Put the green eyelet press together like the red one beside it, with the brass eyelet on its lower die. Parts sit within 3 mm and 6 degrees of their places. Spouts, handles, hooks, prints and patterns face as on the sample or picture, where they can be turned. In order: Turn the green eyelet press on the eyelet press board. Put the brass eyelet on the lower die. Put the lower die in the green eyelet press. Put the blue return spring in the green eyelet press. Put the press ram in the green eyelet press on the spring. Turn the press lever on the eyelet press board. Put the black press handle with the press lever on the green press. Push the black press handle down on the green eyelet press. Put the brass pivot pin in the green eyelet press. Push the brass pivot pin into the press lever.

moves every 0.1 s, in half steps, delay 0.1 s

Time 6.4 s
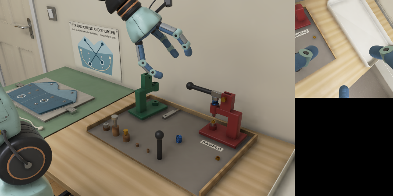C527 R515563418563578493491498400089t500447647i545526647m455526647e407510370

R486528584504442529500
R486530589501440526500
R486532595497436520500
R485534599494438511500
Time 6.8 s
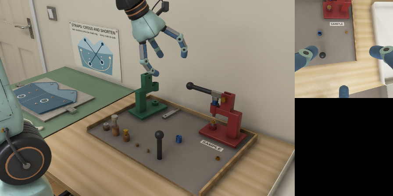C527 R511570439540590519540501408089t500447647i545526647m455526647e417509378

R481536602492438504500
R482536600493440497500
R481538602490440492500
R481538602488440491500
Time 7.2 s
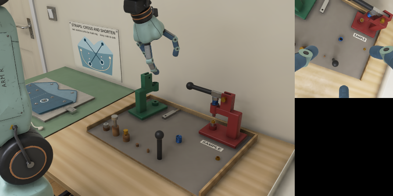C527 R507578461529592528576496435089t500447647i545526647m455526647e428509385

R481536604488440491500
R481536602488438493500
R482536600484438496500
R483536603481438499500
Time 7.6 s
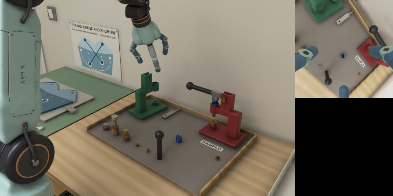C527 R503584481522593529595487471089t500447647i545526647m455526647e437511395

R483536603478436502500
R483536603475436504500
R482536604473436503500
R484534601473436505500
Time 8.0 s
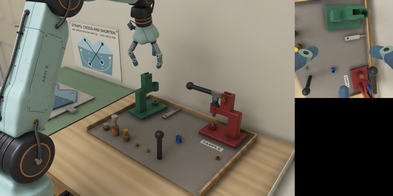C527 R499592503509598520597487520089t500447647i545526647m455526647e449521417

R484532594474440505500
R487528574482454504500
R489520552487468501500
R495508526494482500500
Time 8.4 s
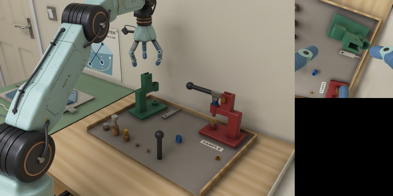C527 R495600524500600501578499563089t500447647i545526647m455526647e458550447

hold
hold
hold
R496524499
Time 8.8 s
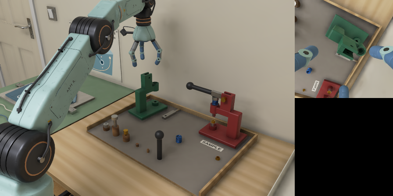C527 R494600526500600500574500567089t500447647i545526647m455526647e458553448

R493548497
R491560497
R493568497
R496572499502502501500
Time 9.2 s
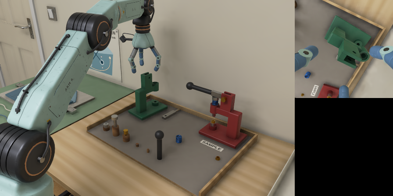C527 R493611525500600499574500567089t500447647i545526647m455526647e457549446

R498576499
R500576500
R502574501
R500566500
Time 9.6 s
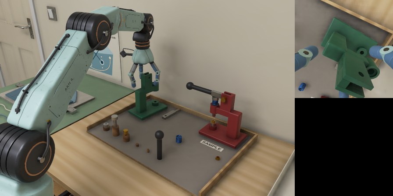C527 R492628525500600500575500566089t500447647i545526647m455526647e458550447

R500552500
R500528500
R500508500
R500500500
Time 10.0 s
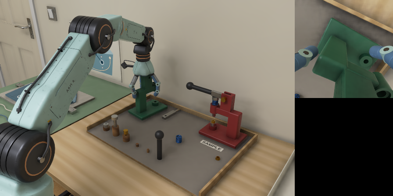C527 R492637525500600500575500566089t500447647i545526647m455526647e458552448

hold
hold
R500504500
R500508500
R500510500
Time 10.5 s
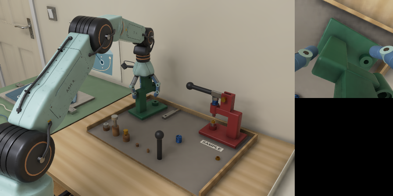C527 R492637525500600500575500566089t500447647i545526647m455526647e458552448

R500510500
R500510500
R500512500
R500500500
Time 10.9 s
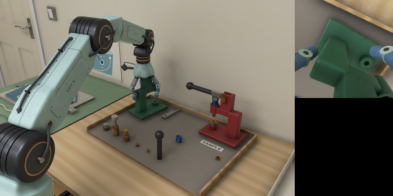C527 R492639525500600501575500566089t500447647i545526647m455526647e458553448

hold
hold
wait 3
R498502499
R497506501
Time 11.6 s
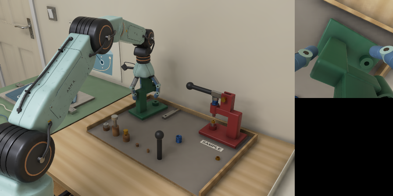C527 R492639525500600500575500566089t500447647i545526647m455526647e458553448

R497508501
R500500500
hold
hold
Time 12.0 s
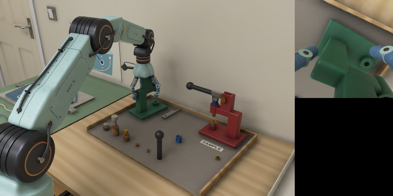C527 R492638525499600500575500566089t500447647i545526647m455526647e458553448

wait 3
Rt500502500i498499500m502499500
Rt500505500i496497500m504498500
hold
Rt500505500i496497500m504497500
Rt500505500i496498500m504497500
